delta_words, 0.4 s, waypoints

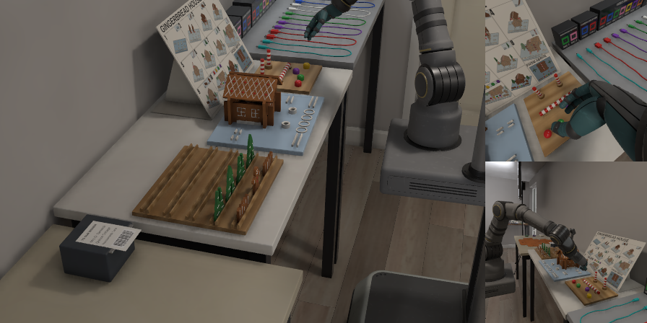R 193 740 2013, -53 63 -57, -34 45 82, 25, tips 12 20 104, 18 58 105, 4 59 105. Base. Camera 1734, -1 51 86, 100 2 0

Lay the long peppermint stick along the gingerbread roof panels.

R left 31 down 33 away 10 tipaway 20 ccw 23 tipright 4 close 1t500500500i500500500m499500500
